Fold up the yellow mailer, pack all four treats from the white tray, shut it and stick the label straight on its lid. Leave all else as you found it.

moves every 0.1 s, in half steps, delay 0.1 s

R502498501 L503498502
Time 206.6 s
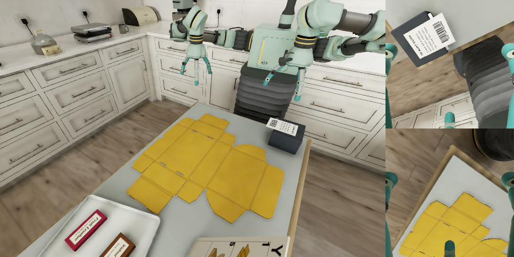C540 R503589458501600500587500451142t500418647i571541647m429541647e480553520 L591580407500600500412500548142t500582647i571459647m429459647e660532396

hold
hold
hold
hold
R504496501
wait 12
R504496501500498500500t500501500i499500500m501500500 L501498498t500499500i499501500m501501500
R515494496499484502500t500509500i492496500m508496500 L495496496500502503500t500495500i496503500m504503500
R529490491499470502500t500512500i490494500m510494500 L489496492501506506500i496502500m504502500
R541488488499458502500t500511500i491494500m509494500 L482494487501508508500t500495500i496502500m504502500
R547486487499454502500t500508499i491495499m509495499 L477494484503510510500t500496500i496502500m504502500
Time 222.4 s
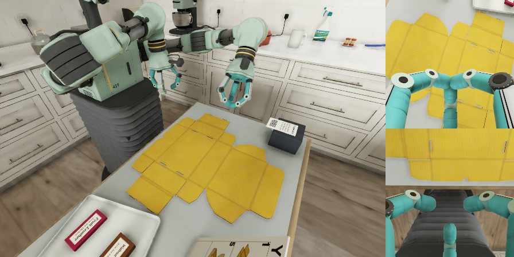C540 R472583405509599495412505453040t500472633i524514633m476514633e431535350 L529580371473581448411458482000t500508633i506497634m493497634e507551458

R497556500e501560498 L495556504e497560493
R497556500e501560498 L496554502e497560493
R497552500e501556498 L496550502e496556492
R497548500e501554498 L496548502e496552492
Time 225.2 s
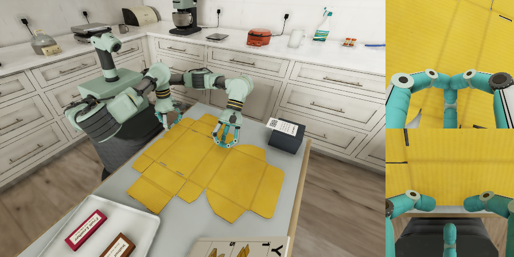C540 R472627405509599495412505453040t500472633i524514633m476514633e431577350 L527626370473581448411458482000t500508633i506497634m493497634e509595459

R496526499 L486536495
R497526500 L488532496
R497524500 L491530496
R497518500 L491528496
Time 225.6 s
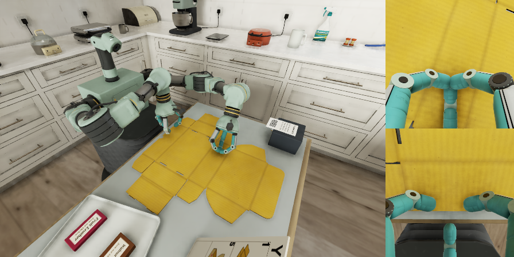C540 R472632405509599495412505453040t500472633i524514633m476514633e432581349 L525632368473581448411458482000t500508633i506497634m493498634e510600461

L492532497
L492532497i496502496
R501500498 Lt500498499
Lm502500498
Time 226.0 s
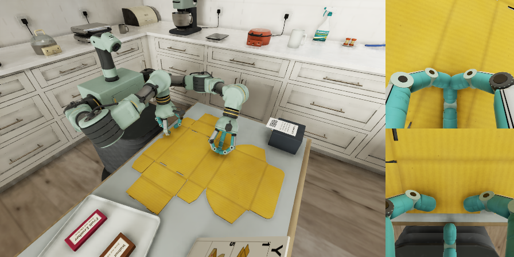C540 R472634406509599494412505453040t500472633i524514633m476514633e432582348 L525633369474581448411459481000t500509632i508498634m496499633e511601461

Lt500498499
Lt500499499i495502497m501499498
hold
Li496501497
Lt500499500m500498499
R501500496
Li496501498
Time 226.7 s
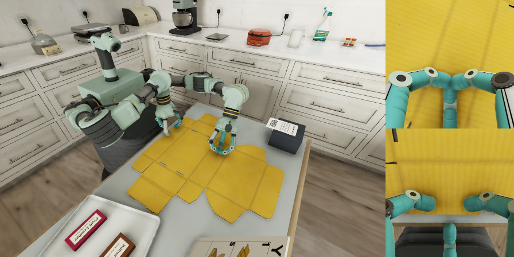C540 R472634405509599495412505453040t500472633i524514633m476514633e432582348 L525633369474582449411459481000t500510631i509498632m497499631e510600461

Lt500500501m500498499
Lt500500501m500497499
R498498499 Li497501498
Lt500501500
Lm499497500
R501504498 Lt500501501
R501512498 Li497501499m499496500
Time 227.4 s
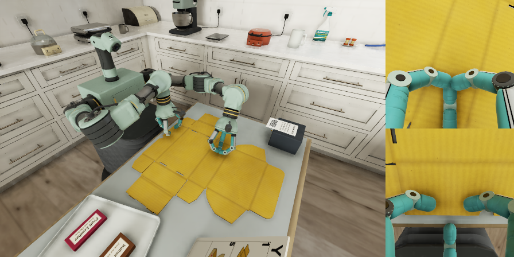C540 R472634405509599495412505453040t500472633i524514633m476514633e432583348 L525633369474582449410460481000t500510630i509499632m497499630e510600461

R504518495
R507512493
R513506489
R517504487 L495526494
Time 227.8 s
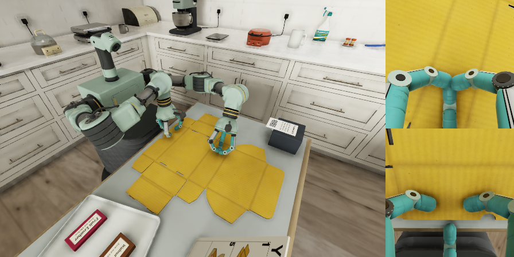C540 R473636405509599495412505453040t500472633i524514632m476514632e432584348 L525633369474582449410460481000t500510630i509499632m497498630e510600461

R515504489 Lt500501502i497500499
Lm499496501
hold
Rm501499501 Lt500502502
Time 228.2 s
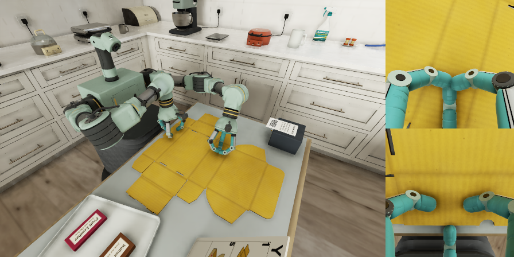C540 R474636403508600495412505453041t500472633i524514632m474515632e432584347 L525633369474582449410460481000t500510630i509499632m497498630e510601460

Ri501499501 Lm498496501
Rm502498501
R504502498496500495500 Lt500502501i498500499
R504498498492500487500m503498502
R502494497488500479500 Lt500493495i489504492m505500496
R501490498484500474500 Lt500487490i481508483m512504488
R501490498483500473500i500501500m504497501 Lt500486489i479508481m513505486
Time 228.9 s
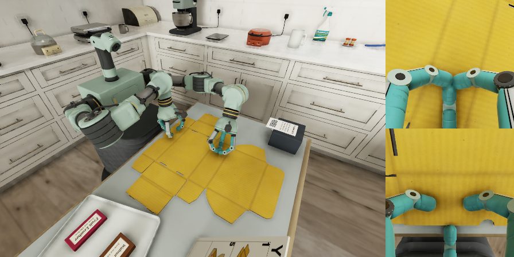C540 R475635403513599492412508453042t500472633i525513633m474516633e432582348 L525633369474582449411459481000t500512631i510501631m498499627e510601460

R500490500483500473500m504496500 Lt500490493i484505487m509503492
R500490500484500474500m505496499 Lt500496498i489500494m503500497
R498488499488500476500m505496498 Lt500500501i494497499m498498502
R500484500486500478500 Lt500503503i498495502m495495505
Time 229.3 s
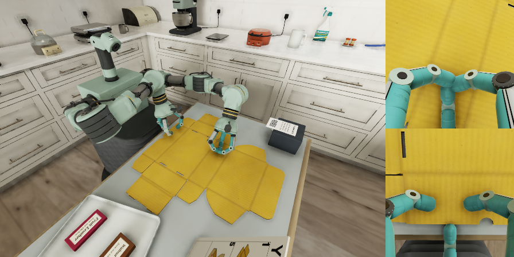C540 R475633403528595482414516452042t500472633i525514633m474515635e431578349 L525634369474582449411459481000t500509628i510504629m500497626e510601461

R500482500488500479500m505496497 Li498495502
R500478500488500479500m506495496
R500478500488500479500
R501476498487500481500m506495496 Lt500493496i489501493m502500499
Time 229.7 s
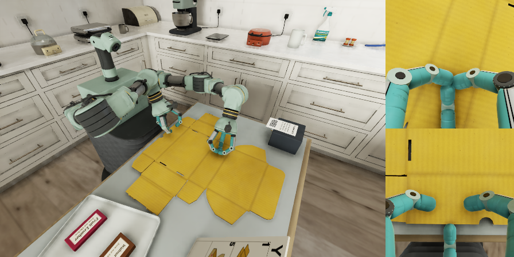C540 R474630403538589476416523450042t500472633i525514633m474515634e430574351 L525634369474582448411459481002t500512631i512502631m500497626e510601461

R501476498488500482500m506496497 Lt500486490i481505483m509504491
R503476500491500486500m506496497 Lt500483488i477507478m512506487
R504474498492500484500 Lt500489492i481504485m508504493
R504472498491502486500 Lt500494497i486500492m503502499
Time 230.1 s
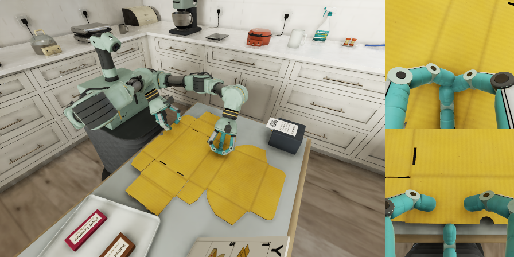C540 R474627403547583470419528449040t500472633i525514633m476514632e429570354 L525634369474581448411459481000t500507628i511505629m502497623e510601461

R501466498490500483500m498501501 Lt500498500i491497497m498500504
R501460498491500486500m496503502 Lt500502502i496494501m494497507
R504456495492500487500 Lt500503502i497493501m493496507
R506456495494500491500
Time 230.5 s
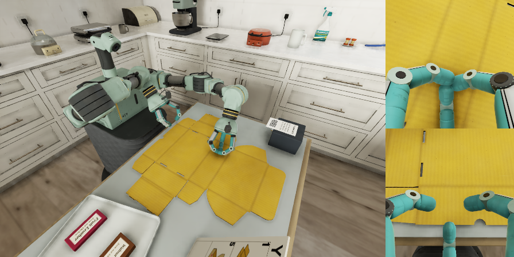C540 R475621403554577466421532447038t500472633i525514633m478512631e428565356 L525634369474581448411459481001t500509630i512504630m502497624e511601461

R510456493496500492500
R510458493496500495500 Lt500496498i491498497m497498504
R511458491 Lt500489493i483503488m504502497
R510466493 Lt500483487i476506478m511506489
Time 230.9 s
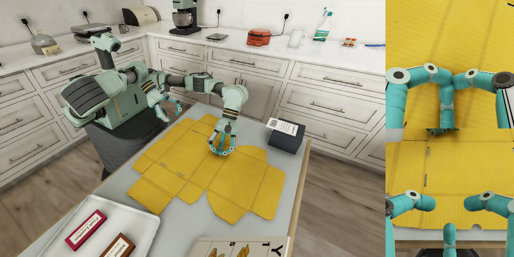C540 R477614402558573463423534446040t500472633i525514633m476514632e424560357 L525634369474581448411459481002t500510631i513502631m502497625e511601461

R506478495500500497500 Lt500487490i480504483m508504493
Lt500493495i485500491m503502499
Lt500497499i490496497m498500504
Lt500501501i495493501m494497507
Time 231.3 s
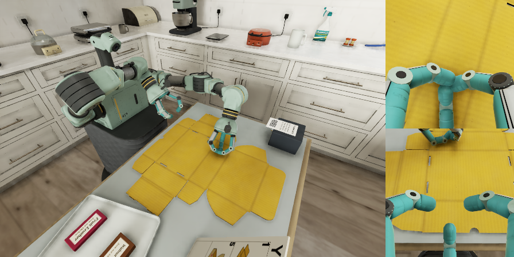C540 R478610401559572463423535446040t500472633i525514633m476514632e422558357 L524634369474581448411459481000t500507630i512505629m503496623e511601461

Lt500502501i496493501m493496508
R497502500500500503500
R496516502508500513500 L497522498
R492534504516500526500 L494524498
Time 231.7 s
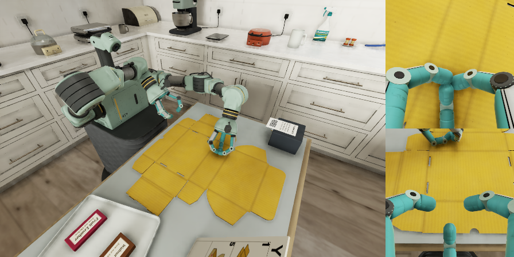C540 R478610401559572463423535446040t500472633i525514633m476514632e422558357 L525634369474581448411459481002t500509632i513502631m502497624e511601461

R491546506523500536500e524556473 L493526500t500496498i491497496m497498504
R488550506527500542500 L493526500t500489492i482502487m504502497
R488552506527500542500 L493526500t500484487i476506477m510506490
R488552506527500542500 Lt500488491i478504482m506504496
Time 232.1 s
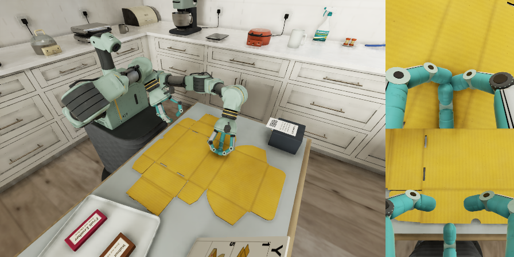C540 R476617402545585471418527449040t500472633i525514633m476514632e425565354 L524634369474581448411459481002t500507630i514502632m504497622e511602462

R488552506527502542500 Lt500495497i487502490m497499508
R488552506525502540500 Lt500501500i492499496m489495514
R491554506523500536500 Lt500505502i497496500m485493516
R492554504521500530500 Lt500506502i498496500
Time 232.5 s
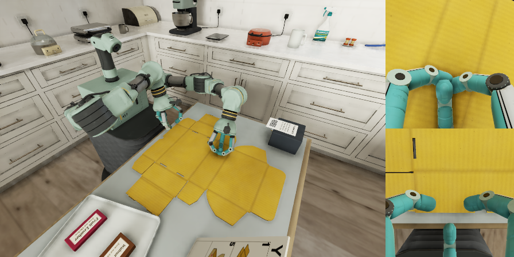C540 R474626404523596485413513453040t500472633i525514633m476514632e429575350 L524635369474582449411460481001t500503629i510500630m511500616e511602462

R496550502513500519500 Li497497499m486493514
R498540499 Lt500499499i493501495m490496511
R500524500 Lt500491494i485507486m497500505
R500512500 Lt500484488i478511475m504503498
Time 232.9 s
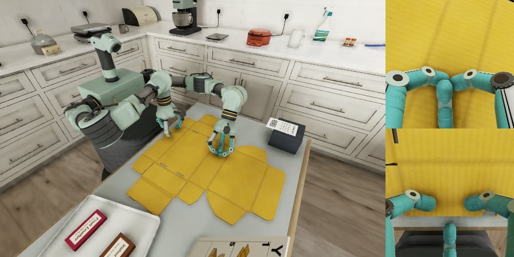C540 R473635404509599494411505454040t500472633i525514633m476514632e432583348 L524635369474582449410460481003t500508630i511496633m509498619e511602462

Lt500488491i480510478m502502500
Rm499500501 Lt500493495i484507485m497500506
Lt500498498i490504493m491496512
Ri499499500 Lt500502501i495501498m487493515
Rm498500502 L494516495t500505502i499498500m484492516
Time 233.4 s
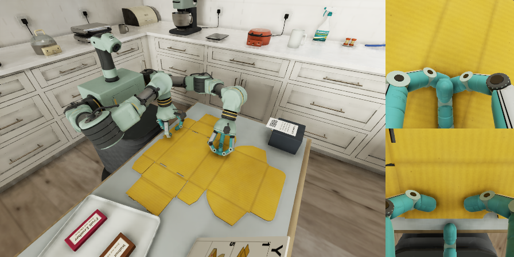C540 R473636404509599494411505454040t500472632i525514632m477514632e432583348 L524636369474582449411460481001t500504629i509497630m513501616e511602462

L494520498
Ri499499501m498501502 L493524500
L494528501t500498499i495502496m488495512
L494530501t500490493i487507487m495499506
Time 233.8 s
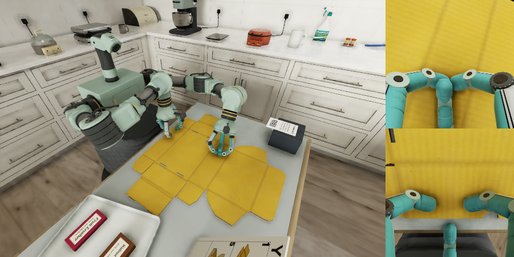C540 R473636404509599494411505454039t500472632i524514632m477514632e432583348 L524635369474582449410460482004t500508631i509495632m511499618e511602462

Ri500500501m497501503 Lt500484488i480511477m501502500
R502504497
R507504493 Lt500491492i484509484m496499506
R513504489500500500500 Lt500488490i480512480m498502504
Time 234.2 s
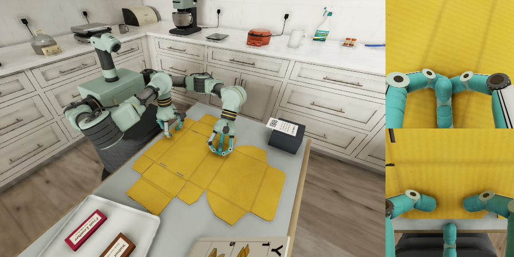C540 R473636404509599494411505454039t500472633i524514632m477514632e432583348 L524636370474582449410460482002t500504629i508495630m514501615e512602462

R518504486t500501500m497501503 Li479512480m498503504
R517504487m498501503 Li478513480m498504504
Rt500501500 Li477513480m498504504
Rt500499500i501500501m499501503 Li477514480m498503504
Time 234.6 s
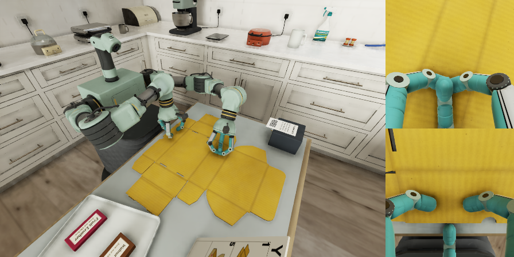C540 R475635403508600495411505454040t500472633i524514633m474514633e432583348 L524636370474582448410460482003t500504629i507495630m515503615e512603463

Rt500499500i501500500m500500502 Lt500487490i476514480m498503504
hold
Rm501500502 Lm499503503
hold
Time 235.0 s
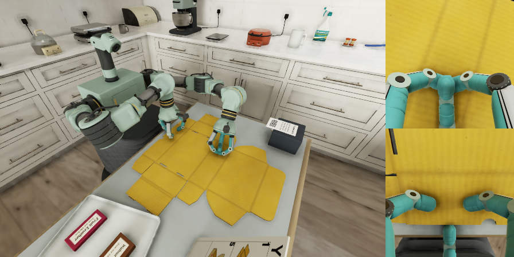C540 R475635403508600495411505454042t500472633i524514633m474515633e432583348 L524636370474581447411459482003t500504630i507496630m515505616e512603464

Li475514479
Rm501500502
R504502495495500494500 Lt500486489m499503502
R504500495492500487500m502499502
R504496495488500482500
R501494496486500478500
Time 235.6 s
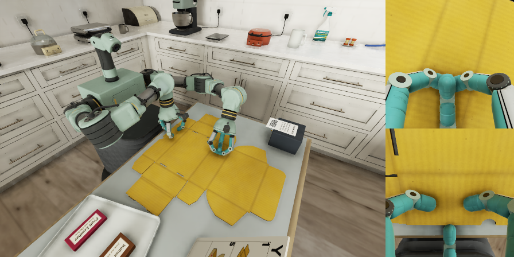C540 R475635403510599493412506454042t500472633i525514633m474515633e432583348 L524636370474580447411459482004t500505630i507496631m516506616e512604464

R500492497483500473500m503499501 Li475514478
R498490499482500470500
R498488499483500473500m505498500
R498488499486500475500m505498499
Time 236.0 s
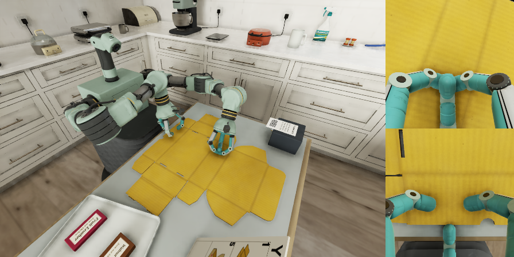C540 R475634402523596485413514453042t500472633i525514633m473515634e431579349 L524636370474580447411459482004t500505630i507497631m516506616e512604464

R498484499485500477500m506498498
R500482500485500477500
R501476498486500478500m507497496
R501476498488500479500m508497496
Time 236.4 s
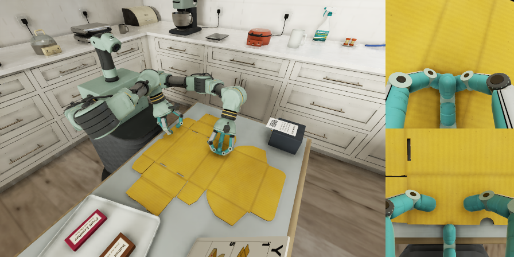C540 R475631403536590477415521452043t500472633i525514633m472515635e430575351 L524636370473580447411459482004t500505630i507497631m516506616e512604464

R501474498490500480500m509496496
R501476498488500482500m509496496
R502476497490500483500m510496496
R504474495489500485500m510495496
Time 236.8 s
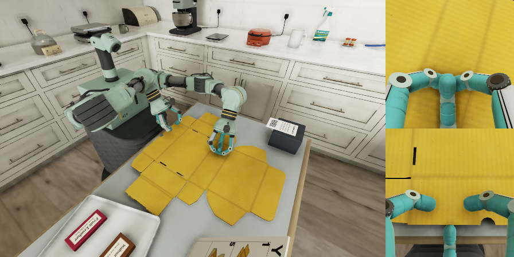C540 R475627403545585471418527450042t500472633i525514633m473516634e429571353 L524636370474580447411459482004t500505630i507497631m516506616e512604464

R505468494490500483500m509495496
R507462493488500482500m510495496
R510456493490500483500
R511454491491500486500
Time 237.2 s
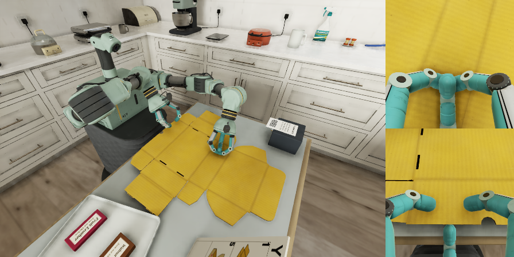C540 R475623403552579467420531448041t500472633i525514633m475514631e427566355 L524636370474580447411459482004t500505630i507497631m516506616e512604464

R515454489494500488500m508497499
R517456487m506497501
R518456486497502493500m505498502e487486498
R518460486496502495500m503498503
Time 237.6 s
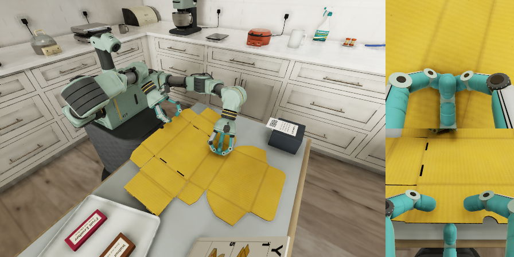C540 R477615402557574464422534447038t500472633i525514633m479513629e424561357 L524635370474580447411459482004t500505630i507497631m516506616e512604464

R514472488m502499503
Rm501500504
R507496493m500500504
Rm500501504
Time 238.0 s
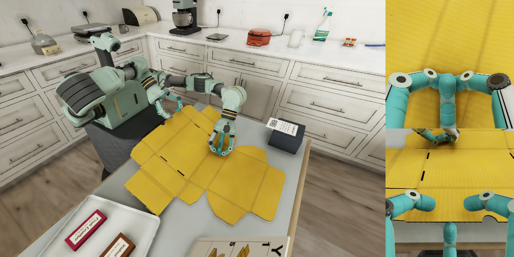C540 R478610401558572462423534447038t500472633i525514633m480512630e423559357 L524635370474580447411459482004t500505630i507497631m516506616e512603464

Rm499501504
Rm499501504
R513490489m499501504
R522470484m499501504
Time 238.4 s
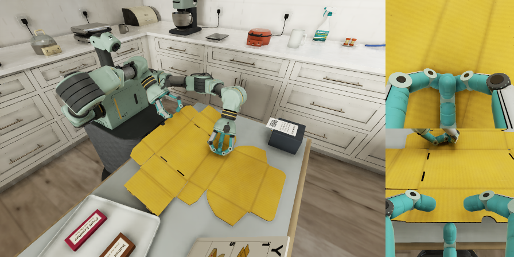C540 R478610401558572462423534447039t500472633i525514633m477513632e423559357 L524635370474580447411459482004t500505630i507497631m516506616e512603464

R535450476
R544440470
R549438466501500498500
R554438463500500500500
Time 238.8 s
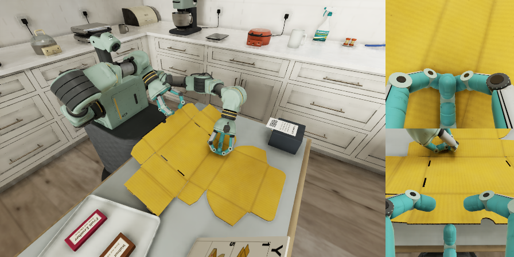C540 R481603399557573463422534447042t500472633i525514633m474515633e420556357 L524635370474580447411459482004t500505630i507496631m516506616e512603463

R558442461502500501500m502499503
R562448459502500501500
R563454457503500502500m498501505
R564458455500500503500
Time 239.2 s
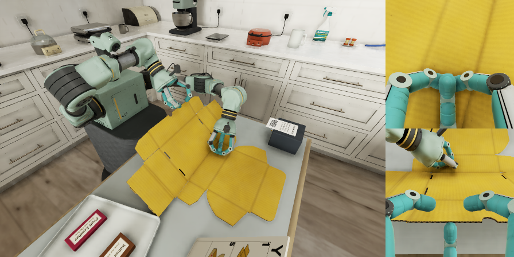C540 R489592394556574464422534447038t500472633i525514633m480513631e418554357 L524635370474580447411459482004t500505630i507496631m516506616e512603463

R563462457500500503500m493503507
R559468459500500503500m492504507
R549480466m490505507
R531492478m489505508
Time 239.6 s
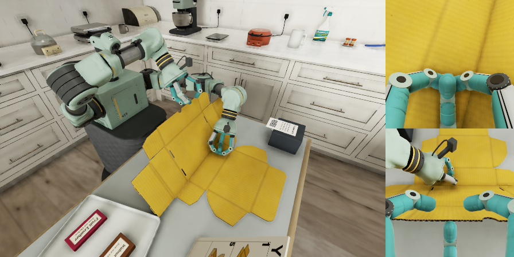C540 R498584388554576466421533448036t500472633i525514633m481511630e419554359 L524635370474580447411459482004t500505630i507496631m516506616e512603463

Rm489505507
Rm488505507 L492530497
Rm488506507
Rm489505506
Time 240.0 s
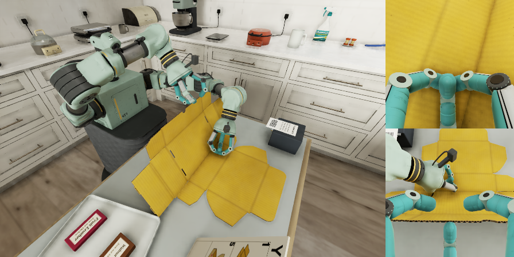C540 R502582386554577466421532448039t500472633i525514633m478513632e420554360 L524635370474580447411459482004t500505630i507497631m516507616e512603463

hold
hold
Rm496502502
Rm498501502
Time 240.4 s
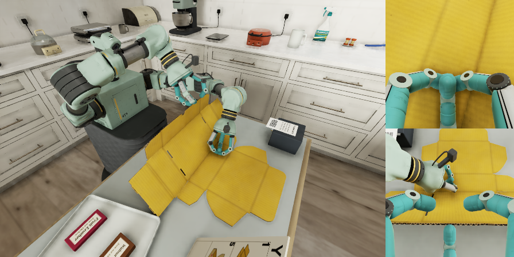C540 R502583385554577466421532448044t500472633i525514633m471517635e420554360 L524635370474580447411459482004t500505630i507497631m516507616e512603464

Rm499500501
R501504498m500499501
R485512507m501498500
R466526520m502498500
R443544535498500496500m502498499
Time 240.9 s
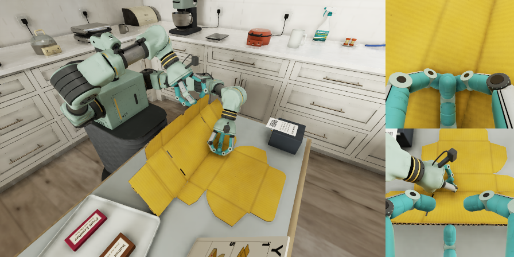C540 R502583386554577466421532448044t500472633i525514633m472516635e420554359 L524635370473580447411459482004t500505630i507497631m516507616e512603464

R428560544496500495500e494514481
R423576548m500499500
R424586547
R433596541502502504500
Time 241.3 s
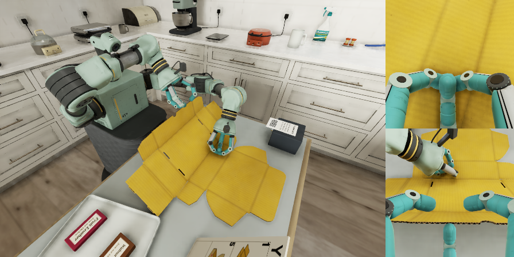C540 R491592393556575464422533447041t500472633i525514633m475514632e418555357 L524635370474580447411459482004t500505630i507497631m516507616e512603464

R443602535506502509500
R460602525511500515500
R475594514515500521500m500501501
R489588505517500527500m501500500
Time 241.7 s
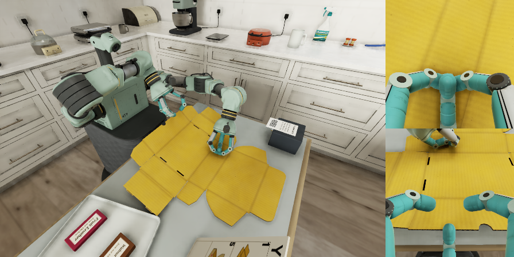C540 R481608399553578466420531448041t500472633i525514633m474514633e422560355 L524635370473580447411459482004t500505630i507497631m516507616e512603464

R497584500519500531500
R502576497519500531500m501500499
R504566495518500526500m501500499
R502542497513500517500
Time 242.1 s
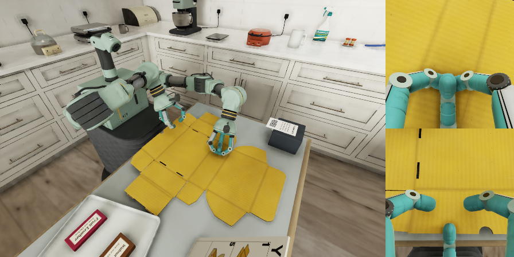C540 R479623400539589475416523451041t500472633i525514633m475514633e427570351 L524636370473580447411459482004t500505630i507497631m516507616e512603464

R501522498
hold
hold
hold
